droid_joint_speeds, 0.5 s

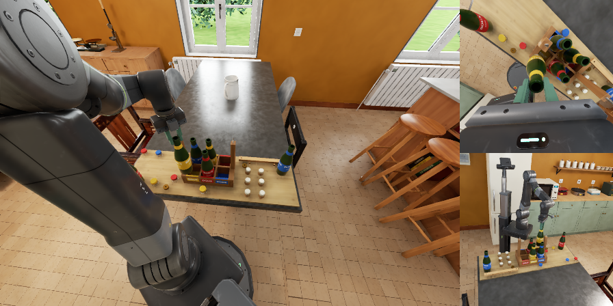R joints 32 15 95 0 70 -21, 348 -260 337, 0 0 -100, -20 -98 0, 28. Torso joints 484. Base. Head -49 48. Camera -118 -60 763, 44 -50 -74, -75 -66 0

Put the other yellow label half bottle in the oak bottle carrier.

[0.15, 0.15, -0.02, 0.01, -0.13, -0.20, 0.86, 0.000, 0.000, 0.000, 0.000, 0.00, 0.00]
